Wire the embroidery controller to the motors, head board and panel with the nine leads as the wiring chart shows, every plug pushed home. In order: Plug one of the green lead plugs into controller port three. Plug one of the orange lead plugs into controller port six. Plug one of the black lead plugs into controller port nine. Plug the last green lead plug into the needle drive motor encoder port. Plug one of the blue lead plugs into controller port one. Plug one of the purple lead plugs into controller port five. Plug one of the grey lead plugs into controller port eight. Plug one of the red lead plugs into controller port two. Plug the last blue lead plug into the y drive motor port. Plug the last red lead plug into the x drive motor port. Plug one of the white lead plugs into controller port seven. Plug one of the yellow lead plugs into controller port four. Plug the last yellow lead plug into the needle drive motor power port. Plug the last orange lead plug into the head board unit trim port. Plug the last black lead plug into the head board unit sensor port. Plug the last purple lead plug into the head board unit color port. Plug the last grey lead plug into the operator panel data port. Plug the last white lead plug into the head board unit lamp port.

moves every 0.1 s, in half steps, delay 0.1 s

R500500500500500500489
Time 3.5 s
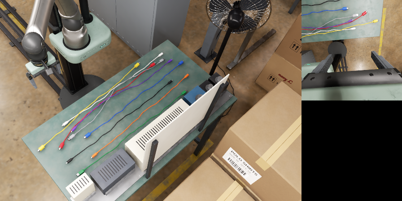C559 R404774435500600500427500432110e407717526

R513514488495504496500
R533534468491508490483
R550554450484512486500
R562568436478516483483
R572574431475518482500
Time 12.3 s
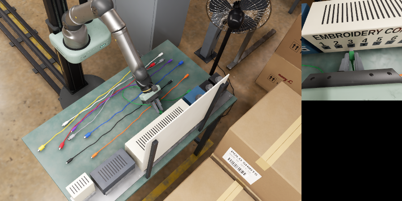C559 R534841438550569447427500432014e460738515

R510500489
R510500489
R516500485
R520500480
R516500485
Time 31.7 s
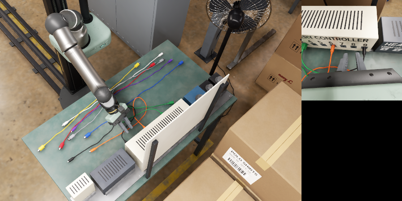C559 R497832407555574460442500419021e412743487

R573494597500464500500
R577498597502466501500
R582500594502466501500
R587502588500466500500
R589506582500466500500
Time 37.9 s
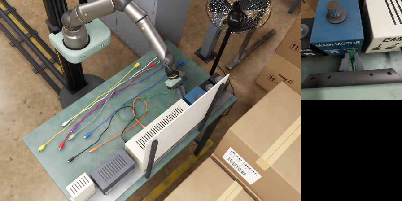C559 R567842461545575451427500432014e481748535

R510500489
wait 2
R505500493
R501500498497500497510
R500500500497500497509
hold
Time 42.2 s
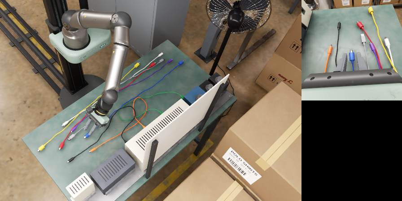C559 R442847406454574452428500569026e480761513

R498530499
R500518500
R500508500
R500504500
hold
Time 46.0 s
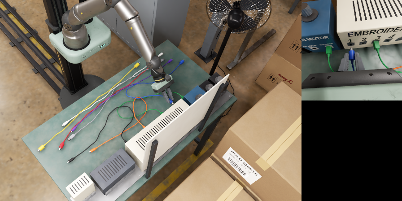C559 R550841452546573450426500432016e473741529

hold
hold
hold
hold
R498500499
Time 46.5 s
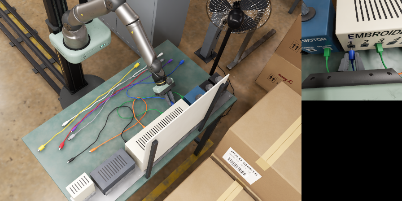C559 R550842451546573450427500432016e473742528

hold
R498500499
hold
hold
hold
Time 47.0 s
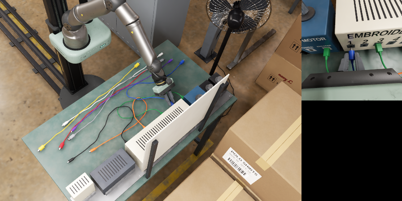C559 R550842450546573450427500432016e473742528

R503500497
R507500492
R508500490500498500500
R510500489
R514500484
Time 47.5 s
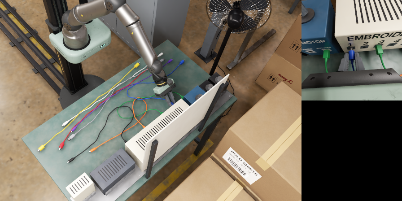C559 R551843449546574451427500432017e473743526

R518500479
R515500482
hold
hold
R503500492
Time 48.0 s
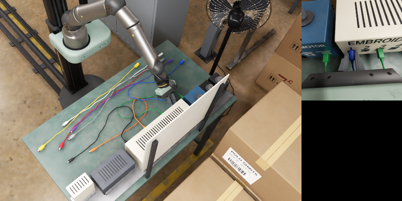C559 R553843447546575451427500431016e473744524

R499500497497500497510
hold
R500500500
hold
R499496504
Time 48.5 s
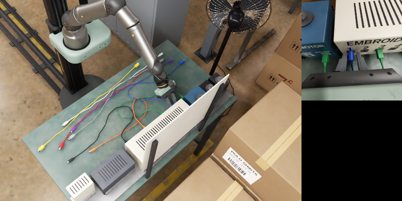C559 R553843447547573450427500431026e473744525

R492480510
R484464520500498500500
R481460529500486500500
R485464541502472501495
R489472560502462501500
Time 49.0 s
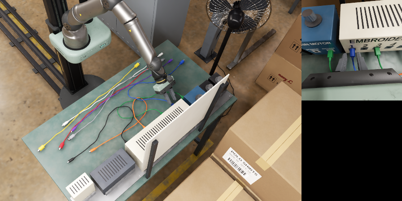C559 R550835453550573454433500426026e463736524

R495482583500454500500
R499488596500450500500
R501492601502450501500
R502494603502450501500
R502496605500448500500
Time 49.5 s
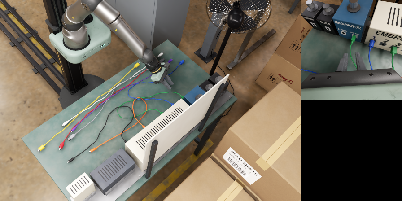C559 R549831477564574480470500405021e443731511

R500500604500448500500
R500502603502450501500
R500504603502450501500
R498504604502450501500
R500508603502450501500
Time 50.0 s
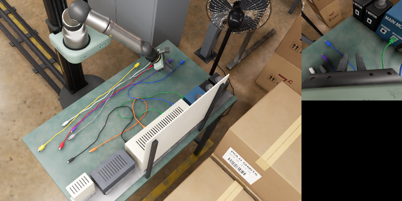C559 R549831502566574508512499401021e435736499

R502514599501450498500e503566435
R503522584501454498500e513572441
R504528565502460501500
R509536546502468501500
R510538525500476500500
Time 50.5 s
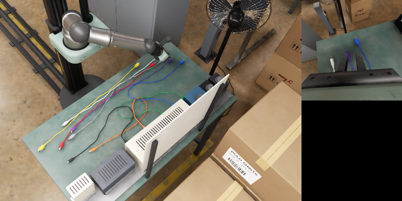C559 R549837528556574537556500417021e439757483

R507526511500488500500
hold
hold
hold
hold
hold
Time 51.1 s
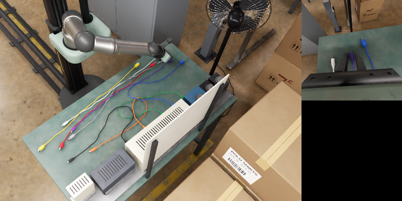C559 R550841530552574542562500422021e441761481

hold
R503498499
hold
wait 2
R504522506500488500500
R507542511500480500500
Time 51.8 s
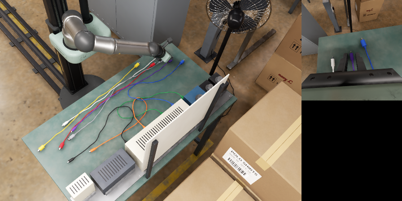C559 R551843531551574543565500424021e442764480

R507546509500486500500
R504536506
R501528503
R500518500
R498508499
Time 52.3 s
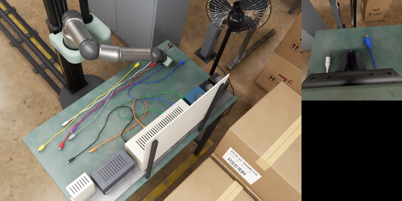C559 R552852532548574547570500428021e446771477

hold
R500500500500500500479
hold
hold
hold
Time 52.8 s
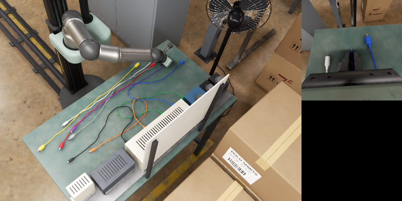C559 R552852532548574547570500428011e446771477

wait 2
R500486500
R503466499
R512442492500504500500
R520422482500510500500
R516408463502518501500
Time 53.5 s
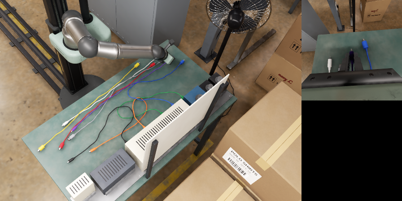C559 R554840530550574545567500426011e444765480

R505404440502528501500
R486422412500536500500
R469446395500542500500
R456468383500544500500e425450517
R450480381500544500500e431454519
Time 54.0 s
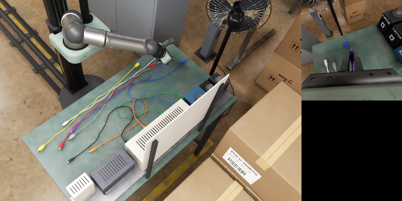C559 R551822508561574528541500409011e432751484

R448486381500546500500e441454527
R448490381500548500500
R447496378498548499500
R447504378498548499500
R446512380500550500500
